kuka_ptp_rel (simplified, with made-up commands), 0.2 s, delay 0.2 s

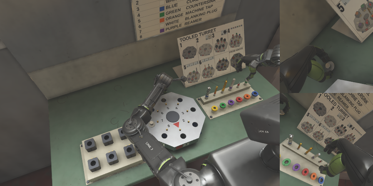R joints 80 77 -63 126 -109 80 -132, 432 -308 200, 0 0 -100, 100 0 0, 48, tips 15 15 124, 24 78 125, 6 78 125, -10 40 66, -22 39 59. L joints 71 16 -75 71 46 -62 41, 631 28 32, 0 0 -100, -96 27 0, 36, tips 15 -21 124, 24 -72 125, 6 -72 126, -10 -40 66, -21 -39 59. Torso joints 467. Base. Camera -42 339 929, 61 -15 -78, -34 -93 -10

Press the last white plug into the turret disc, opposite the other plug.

L: GRIP(25.6)
L: SET_thumb({thumb_x 0.1, thumb_y -2.5, thumb_z 0.0})
L: SET_index({index_x -0.5, index_y 2.0, index_z 0.0})
L: SET_middle({middle_x 0.0, middle_y 3.1, middle_z -0.5})
